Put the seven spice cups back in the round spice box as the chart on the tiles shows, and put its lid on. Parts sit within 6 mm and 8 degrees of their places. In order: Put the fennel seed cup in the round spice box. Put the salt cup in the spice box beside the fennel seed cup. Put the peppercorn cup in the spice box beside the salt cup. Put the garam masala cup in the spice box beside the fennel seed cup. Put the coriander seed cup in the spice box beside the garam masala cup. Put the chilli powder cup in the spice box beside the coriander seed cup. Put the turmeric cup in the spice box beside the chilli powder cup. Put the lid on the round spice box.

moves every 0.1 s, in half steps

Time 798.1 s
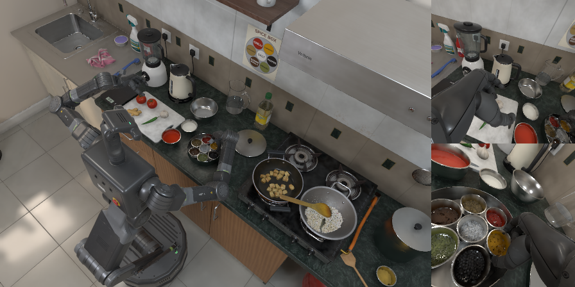C553 R520865521490599496465500594036t515510625i515579626m506545563r490543556l478542551e519831427 L421787553571571493491500400041t515492624i515415626m506456574r490460566l478461560e318797524

Rt500499500i500501500
Rt500499500i500501500
Rt500498500i500502500
Rt500497500i500503500
Rt500497500i500503500
Rt500499500i500504500m500499505r500500503l500499501
R500492496t500501500m500500506r500498506l501498505
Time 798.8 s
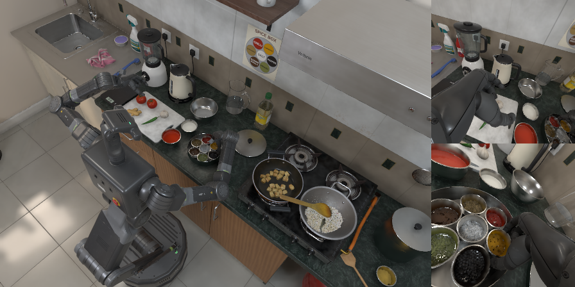C553 R520865521490599496465500594043t515506625i515584626m506544564r490543557l478541551e519831427 L421787553571571493491500400041t515492624i515415626m506456574r490460566l478461560e318797524

R500478498t500502500m500500506r500499503l500499504
R500462498m500500506r500498505l500499503
R500452498m500499505r500499504l501498503
R502452496500504500500r500499504
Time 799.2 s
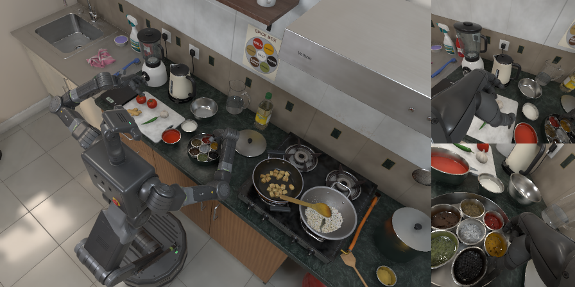C553 R520859521490599496465500594041t515508625i515585626m506544573r490541563l478539556e520829427 L421787553571571493491500400041t515492624i515415626m506456574r490460566l478461560e318797524

R506454497500508502500l501499502
R516462495498518506500m500500501r500500502
R533472493497528510500l500501501
R541482489497534512500
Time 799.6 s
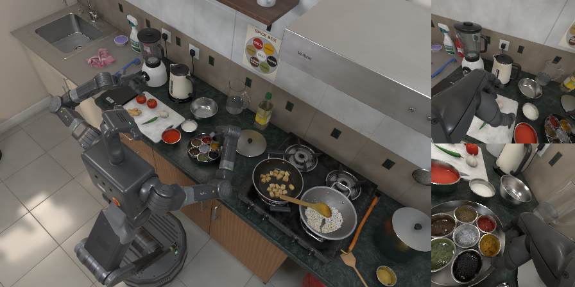C553 R523852520486599496476500597041t515508625i515585626m506543574r490541566l479538558e522827427 L421787553571571493491500400041t515492624i515415626m506456574r490460566l478461560e318797524

R543492489499536514500l500501501
R541496491499536514500e510500481
R541498493501538514500l500500501
R539498493501538512500
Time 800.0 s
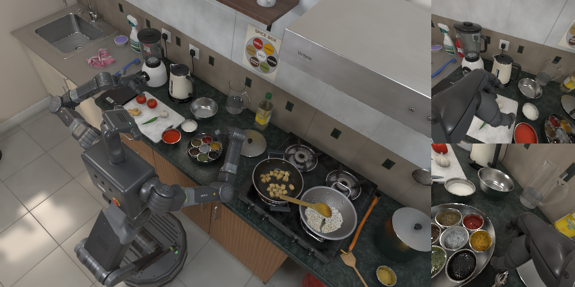C553 R531851519476597500502500600041t515508625i515585626m506543574r490541566l479539559e524827423 L421787553571571493491500400041t515492624i515415626m506456574r490460566l478461560e318797524

R535500493501536512500
R535500491503536512500
R533500493503538512500
R533498493505536512500
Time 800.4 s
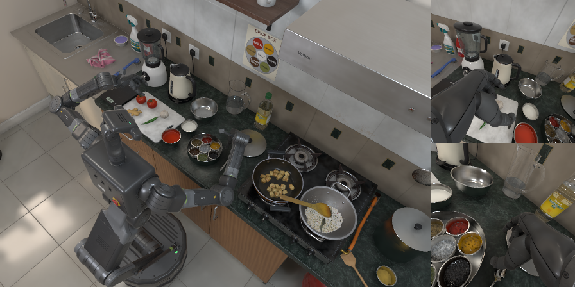C553 R537851518469595509528500596041t515508625i515585626m506543574r490541566l479539560e524829420 L421787553571571493491500400041t515492624i515415626m506456574r490460566l478461560e318797524

R531500492505536512500
R533502493505538512500
R531500494505538510500
R531500494507536511500
